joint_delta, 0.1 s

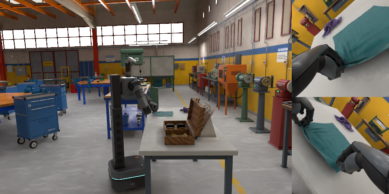R joints 15 28 -76 130 -18 -100 81, 343 6 860, 2 0 -100, 100 -4 2, 0, tips 17 47 121, 24 54 125, 6 49 122, -14 43 57. L joints 19 83 -67 129 5 -39 76, 436 222 815, 2 0 -100, -96 28 -2, 0, tips 18 -43 119, 25 -59 123, 6 -58 122, -13 -40 59. Torso joints 671. Base. Camera -480 -2454 1429, 28 95 -15, 96 -29 -3

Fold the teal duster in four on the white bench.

Rt503517492i499485494m500494496r500499501 L502498500498503499498502t499503501i500502500m500501500r500499498 B500500500
